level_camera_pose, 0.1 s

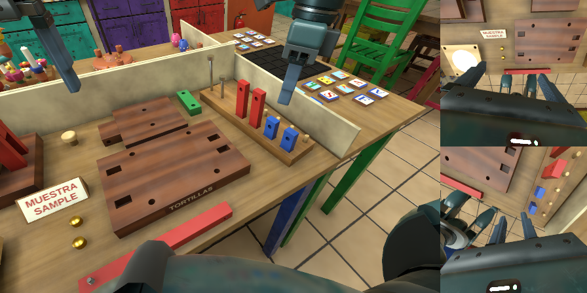R 124 207 342, -11 99 -9, 38 12 92, 30. L -243 127 223, 0 100 0, 96 0 28, 110. Base. Head -16 46. Camera 413, 0 71 70, 100 0 0
R531552336489599491538512592030 L439532306500600500596500528110 B500500500 E500500

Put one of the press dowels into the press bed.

R534556339488599491565515574030
